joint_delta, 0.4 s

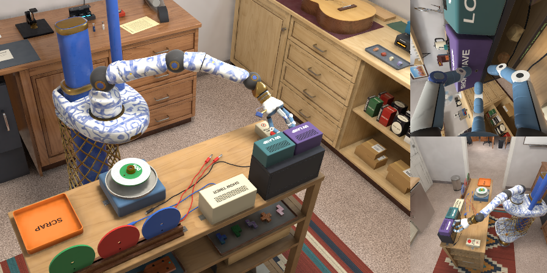R joints -44 64 -8 43 -52 36 -80, 739 435 187, 87 4 -50, -47 41 -78, 34, tips 0 -24 146, 25 13 145, -20 11 147. Torso joints 542. Base. Camera 1577 -859 1385, -55 53 -64, 67 74 5

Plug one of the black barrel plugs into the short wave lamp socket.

R451407462645471479571498t500499500i496499501m500500500 B500500500
